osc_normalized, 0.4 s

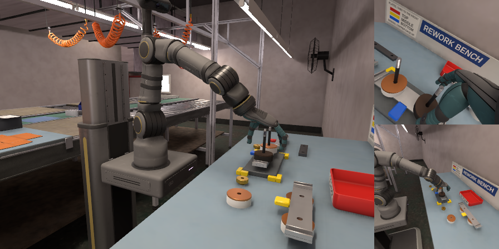R 484 -26 83, 0 31 -95, 100 0 0, 77, tips 13 -5 104, 18 84 105, 3 84 106. Base. Camera 582 -698 258, -45 87 -19, 89 46 0

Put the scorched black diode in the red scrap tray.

[0.001, 0.001, -0.031, 0.000, 0.000, 0.000, -0.91, 0.000, 0.000, 0.000, 0.000, 0.000, 0.000, 0.000, 0.000, 0.000, 0.000, 0.000, 0.000]
